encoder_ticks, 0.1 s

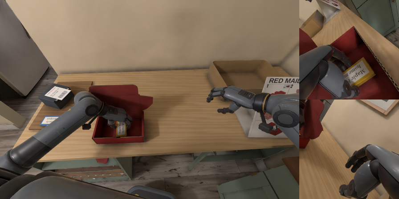R joints -2 62 -3 133 80 -48 -16, 500 -187 989, 23 30 -93, 58 72 38, 41, tips 17 18 123, 26 76 124, 6 76 124, -13 40 67. L joints -11 52 -10 131 70 -70 -40, 398 219 833, 1 1 -100, -33 95 0, 45, tips 17 -16 123, 26 -78 124, 6 -78 124, -14 -43 56. Torso joints 659. Base. Head 12 50. Camera 126 16 1409, 63 13 -77, 21 -98 0
2031,2750,2016,3560,2961,1499,1871,41,17,18,123,26,76,124,6,76,124,-13,40,67,1920,2634,1936,3536,2845,1257,1594,45,17,-16,123,26,-78,124,6,-78,124,-14,-43,56,659,0,0,2048,2183,2617

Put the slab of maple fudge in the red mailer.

2030,2750,2017,3560,2961,1499,1871,42,17,18,123,27,76,124,6,76,124,-13,40,67,1916,2627,1917,3519,2829,1275,1578,29,18,-31,121,25,-70,124,6,-71,123,-13,-42,57,659,0,0,2048,2183,2617
